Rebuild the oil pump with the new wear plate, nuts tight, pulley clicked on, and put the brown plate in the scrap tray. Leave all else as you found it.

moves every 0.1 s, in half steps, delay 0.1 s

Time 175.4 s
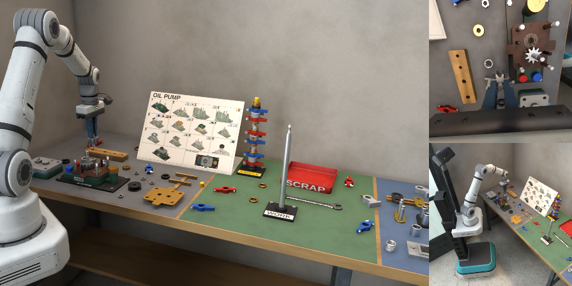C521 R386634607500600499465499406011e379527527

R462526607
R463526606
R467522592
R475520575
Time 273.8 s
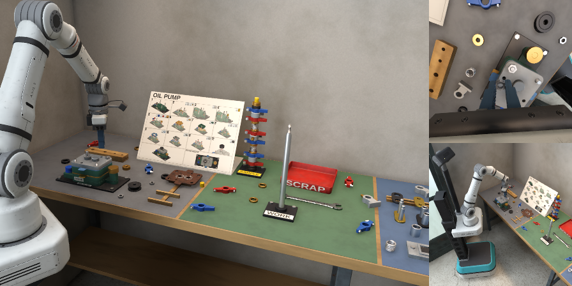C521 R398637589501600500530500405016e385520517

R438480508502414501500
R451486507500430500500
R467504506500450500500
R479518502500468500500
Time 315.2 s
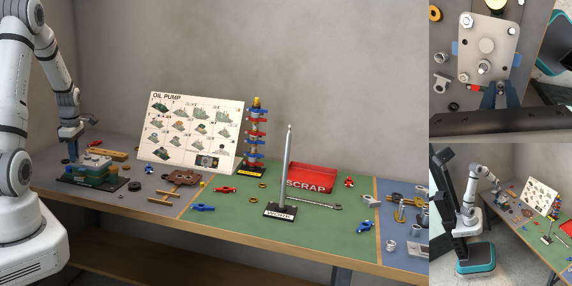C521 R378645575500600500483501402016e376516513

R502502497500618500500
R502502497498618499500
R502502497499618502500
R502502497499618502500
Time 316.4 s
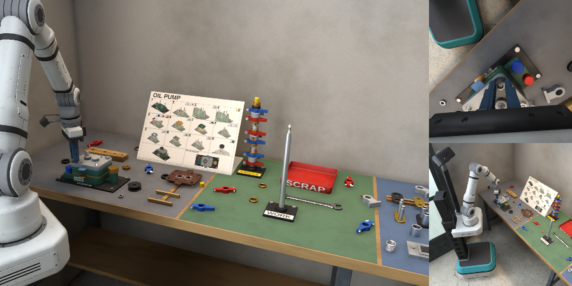C521 R378645575501600500454500589016e376516513

R498502499500618503500
R498502499500618503500
R498502499500618503500
R498502499499618502500
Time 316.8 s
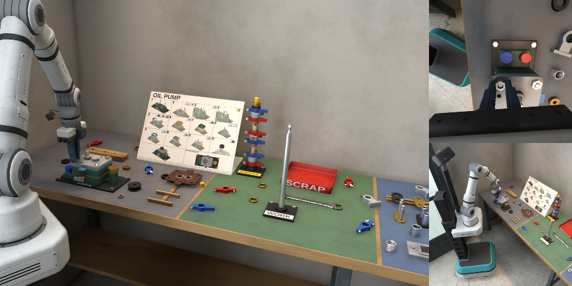C521 R378645575501600500535500594016e376516513

R498502499499618502500
R498502499500618500500
R500502500500610500500
R500502500500572500500
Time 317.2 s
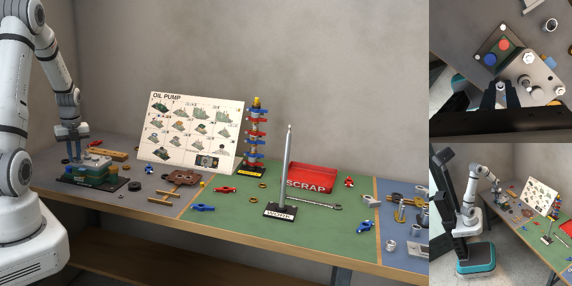C521 R378645575501600500592499538016e376516513

R500502500500530500500
hold
hold
R500502500500502500510
hold
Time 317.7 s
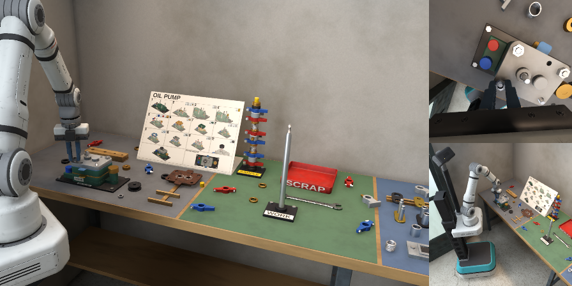C521 R378645575501600500598499517016e376517513

hold
hold
R500500500500492500500
R500500500500450500500
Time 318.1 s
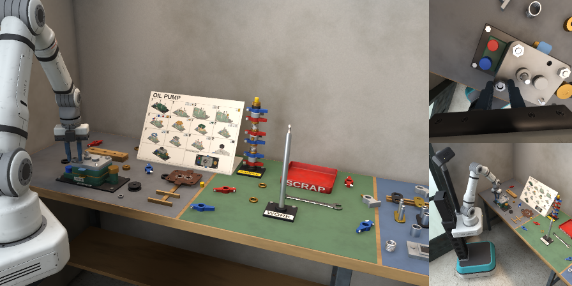C521 R378646575501600500599499517026e376517513

R500500500500406500500
R500498500500384500500
R500498500500380500500
R500498500500378500500
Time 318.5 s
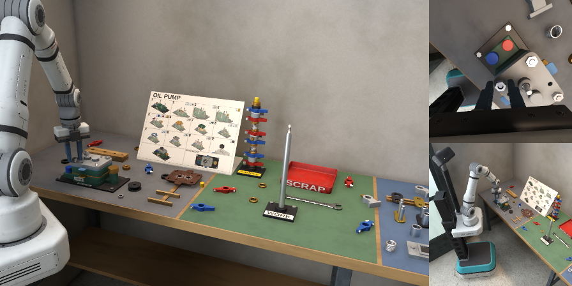C521 R378646575501600500576500565026e376517513

R500500500500376500500
R500500500500376500500
R500500500500378500500
R500500500500378500500
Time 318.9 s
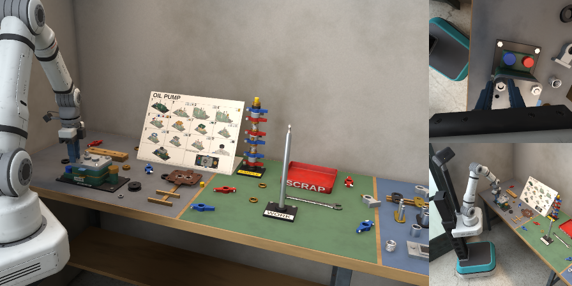C521 R378646575501600500498500600026e376517513

R500498500500378500500
R500500500500378500500
R500500500500378500500
R498500499500376500500
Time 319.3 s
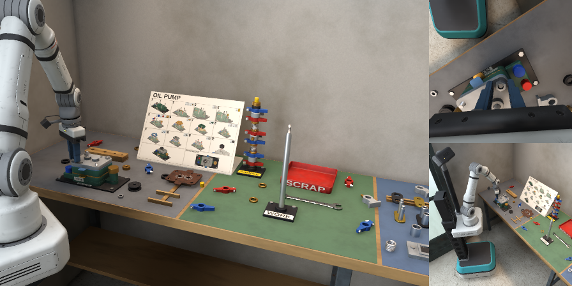C521 R378645575500600500423500563026e376517513

R500498500500376500500
R500498500500378500500
R500500500501378498500
R500500500501378498500
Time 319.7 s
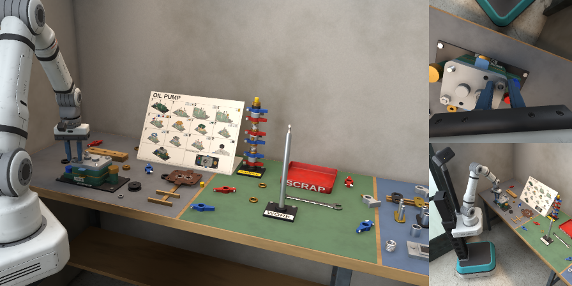C521 R378645575500600500402500481026e376517513

R500500500500378500500
R500498500500378500500
R500500500500378500500
R500498500501376498500
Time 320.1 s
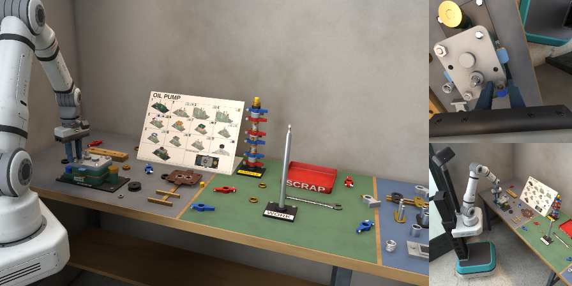C521 R378645575500600500451500413026e376517513

R500500500501376498500
R500500500500378500500
R500500497500386500500
R500500500500426500500
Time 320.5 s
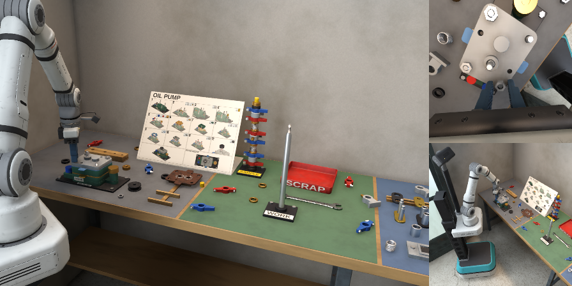C521 R378645575500600500536500407026e376517513

R500498500500470500500
hold
hold
R500500500500502500474
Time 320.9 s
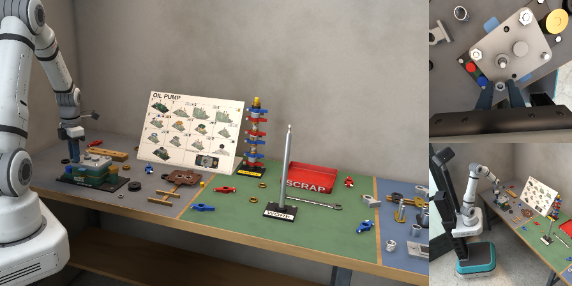C521 R378645575500600500564500423026e376517513

hold
R500500500500500500500
hold
R501500498500508500500
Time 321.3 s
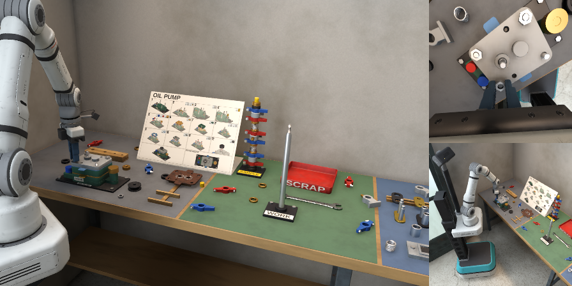C521 R378645575500600500564500423016e376517513

R501500498500548500500
R501500498500592500500
R501500498500618500500
R501500498500624500500
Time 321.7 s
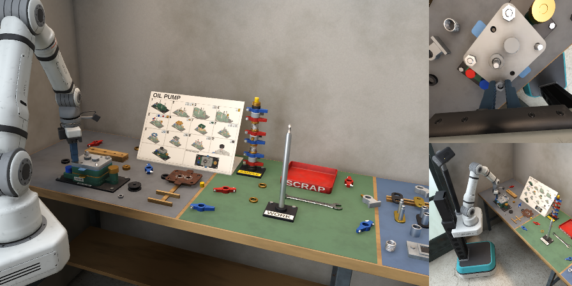C521 R378645575500600500536500407016e376517513

R501500498500624500500
R501500498500624500500
R501500498500624500500
R501500498500624500500
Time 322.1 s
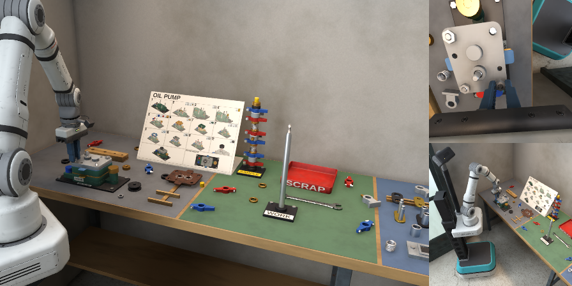C521 R378645575500600500452500412016e376517513

R501500498500624500500
R501500498500624500500
R501500498499624502500
R501500498499624502500
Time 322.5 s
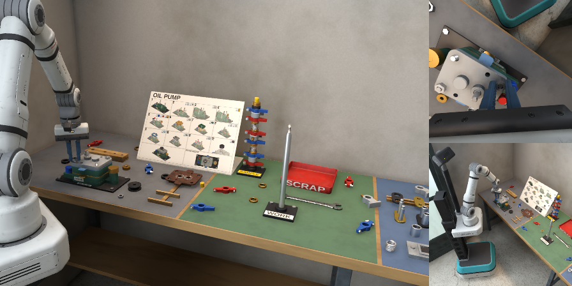C521 R378645575501600500402501480016e376517513

R500500497500624500500
R500500497500622500500
R500500497499622502500
R500500497499624502500
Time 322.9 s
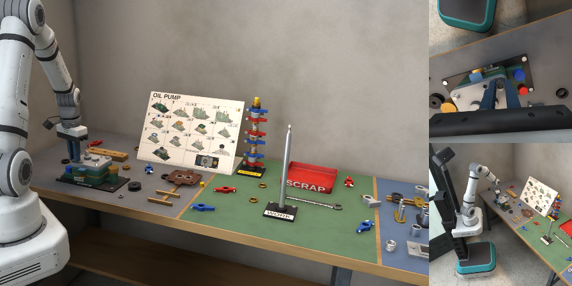C521 R378645575500600500422500562016e376517513

R500500497500624500500
R500500497500622500500
R500500497499622502500
R500500497499624502500
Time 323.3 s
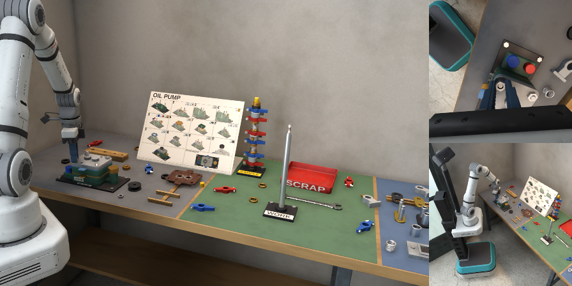C521 R378646575501600500497500600016e376517513

R500500497500624500500
R501500498500624500500
R501500498500622500500
R501500498500614500500
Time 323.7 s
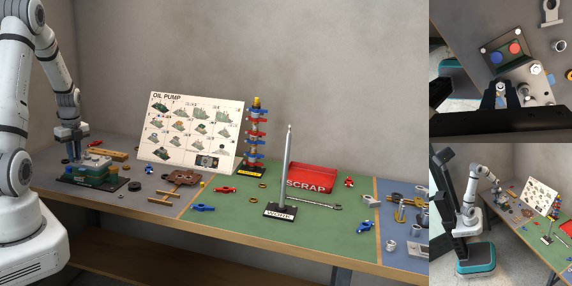C521 R378646575500600500575500566016e376517513

R501500498500574500500
R501500498500530500500
hold
hold
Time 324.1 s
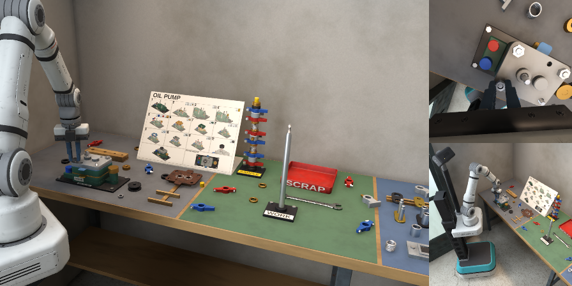C521 R378646575500600500599500517016e376517513

R501500498500500500510
hold
hold
hold
R500500500500490500500
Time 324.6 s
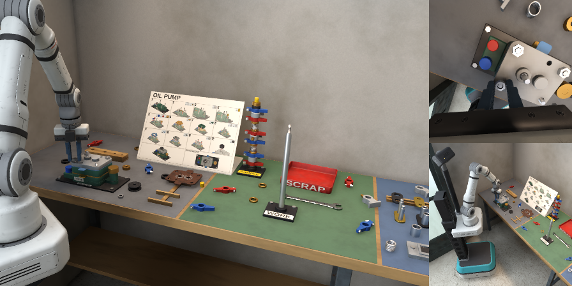C521 R378646575500600500599500516026e376517513

R499500502500450500500
R499500502500406500500
R500500500500384500500
R498498499500378500500
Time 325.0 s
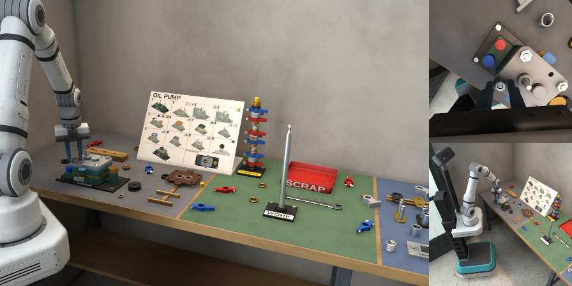C521 R378646575500600500588500548026e376517513

R500498500500378500500
R500500500500378500500
R500500500500378500500
R500500500500376500500
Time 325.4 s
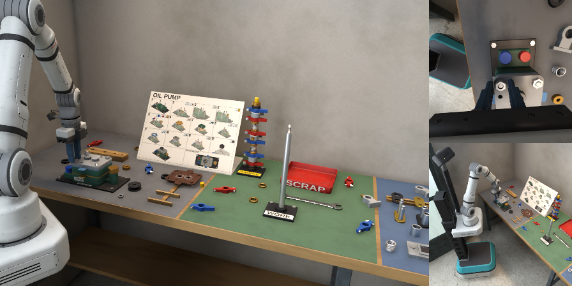C521 R378646575500600500521500598026e376517513

R500500500500376500500
R500500500500378500500
R500500500500378500500
R501498498500378500500
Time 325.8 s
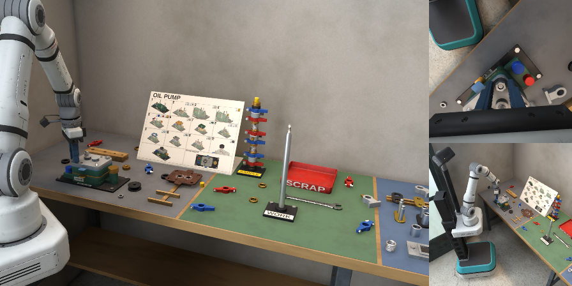C521 R378646575500600500438500578026e376517513

R501500498500378500500
R500500500500378500500
R500500500500378500500
R500498500500378500500
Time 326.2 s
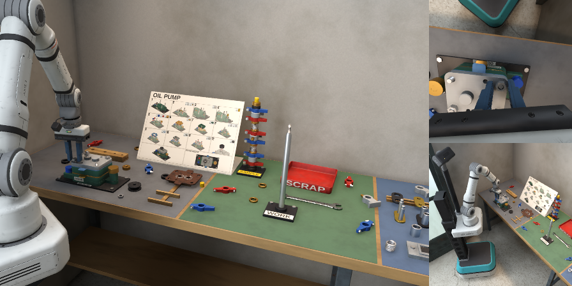C521 R378646575500600500400500503026e376517513

R500500500500376500500
R500500500501376498500
R500500500501378498500
R498498499500378500500
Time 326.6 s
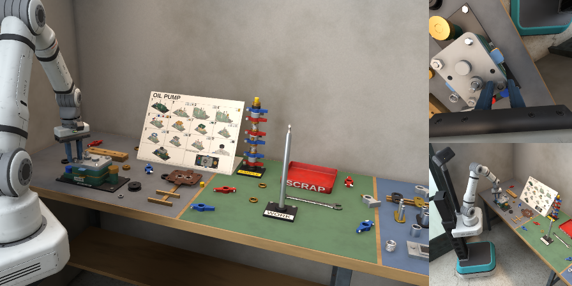C521 R378646575500600500434500425026e376517513

R500500500500378500500
R500500500500378500500
R500500500500378500500
R500500500500384500500
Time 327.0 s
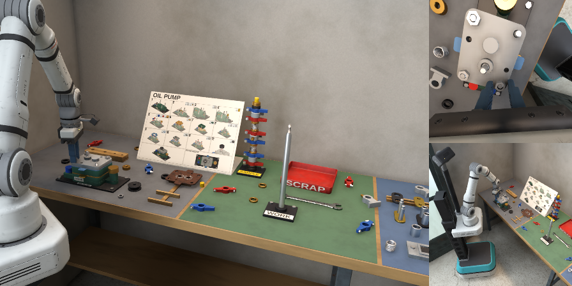C521 R378646575500600500514500401026e376517513

R500500500500426500500
R500500500500470500500
hold
hold
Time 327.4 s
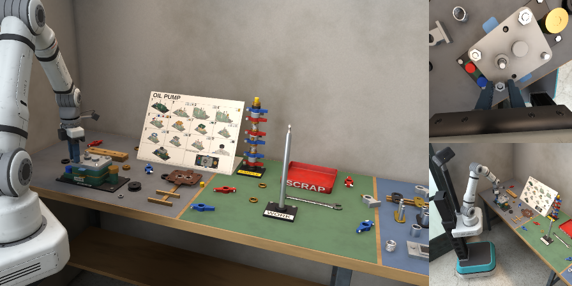C521 R378646575500600500564499423026e376517513

R500498500500502500474
hold
hold
hold
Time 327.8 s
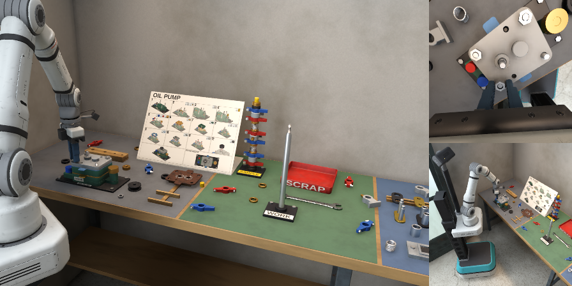C521 R378646575500600500564500423017e376517513

hold
hold
R501500498500508500500
R501500498500548500500
R501500498500592500500
